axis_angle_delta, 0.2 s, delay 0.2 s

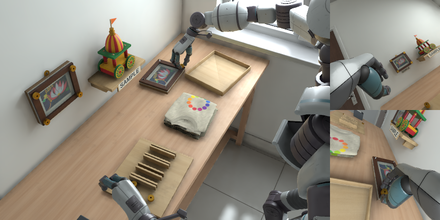R 796 -430 54, -2 -1 -100, 50 86 -2, 15, tips 21 41 152, 34 77 154, 8 75 153. L 533 471 248, 75 -16 -64, -63 13 -77, 24, tips 21 -35 153, 30 -80 155, 6 -80 155. Base. Camera 115 820 1112, 38 -60 -71, -85 -53 -1

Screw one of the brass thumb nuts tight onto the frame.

right position: 0.0 0.2 0.0; rotation: 0.00 -0.04 -1.00 26.4; gripper: 0.0; thumb: 0.2 1.7 -0.6; index: -0.2 -1.0 -0.3; middle: 0.0 -0.7 -0.3
left position: 0.1 0.1 -0.1; rotation: -0.06 0.92 0.38 0.1; gripper: 2.4; thumb: 0.0 0.0 0.0; middle: 0.0 0.0 0.0
base: 0.0 0.0 0.0
